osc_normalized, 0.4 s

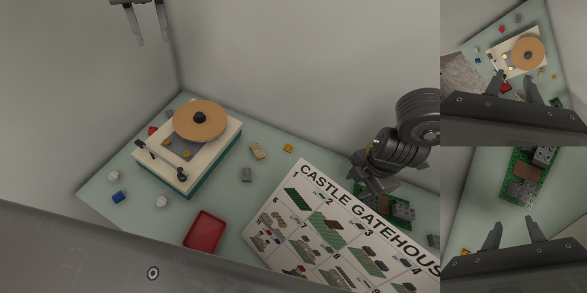R 446 -315 81, 6 -14 -99, -91 -41 0, 49. L 520 260 404, 0 0 -100, 52 -85 0, 42. Base. Camera 120 16 627, 56 13 -82, 23 -97 0

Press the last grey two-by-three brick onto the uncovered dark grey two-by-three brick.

[0.118, 0.565, -0.020, 0.045, 0.044, 0.600, 0.05, 0.000, 0.000, 0.000, 0.000, 0.000, 0.000, 0.23, 0.000, 0.000, 0.000]
